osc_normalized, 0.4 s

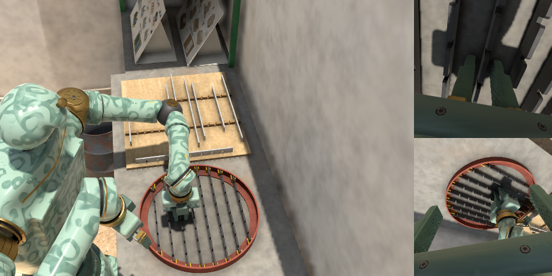R 370 -129 311, 10 26 -96, -89 45 3, 110. L 441 104 22, 0 0 -100, 94 34 0, 20. Base. Camera 612 -595 1176, -9 67 -74, 98 17 3

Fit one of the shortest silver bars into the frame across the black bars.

[0.000, 0.000, 0.000, 0.000, 0.000, 0.000, -1.00, -0.003, -0.003, 0.040, 0.000, 0.000, 0.000, 0.64, 0.000, 0.000, 0.000]
